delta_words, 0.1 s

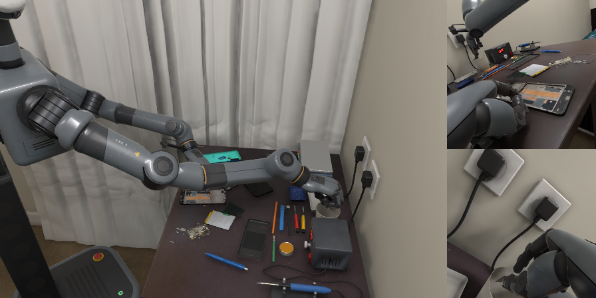R 326 791 845, 33 94 -9, 91 -35 -24, 2, tips 30 34 124, 25 61 124, 6 44 75, -13 40 67. L -103 888 1055, -5 92 -40, -77 22 60, 0, tips 36 -78 95, 30 -110 121, 6 -40 65, -13 -37 59. Camera 1620, 0 57 82, 100 0 0

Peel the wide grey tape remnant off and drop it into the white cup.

R right 3 down 3 tipaway 0 open 1t500500500i500500500m500500500r500500500 L left 3 down 11 away 2 tipaway 2 tipleft 2t500500500i499515504r500500500
